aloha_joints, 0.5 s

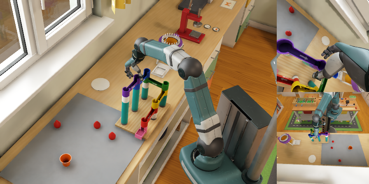R joints 85 30 83 51 -17, 113 -574 268, -20 30 -93, 31 -88 -35, 66, tips 15 4 124, 21 86 125, 4 84 125. Torso joints 582. Base. Camera 854 676 1573, -37 -61 -70, -88 48 5
[1.487, 0.515, 1.442, 0.885, -0.301, 0.69, 0.015, 0.004, 0.124, 0.021, 0.086, 0.125, 0.004, 0.084, 0.125, 0.582, 0.000, 0.000, 0.000]

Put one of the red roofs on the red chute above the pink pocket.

[1.488, 0.502, 1.454, 0.886, -0.302, 0.71, 0.015, 0.005, 0.124, 0.021, 0.089, 0.125, 0.004, 0.089, 0.126, 0.582, 0.000, 0.000, 0.000]
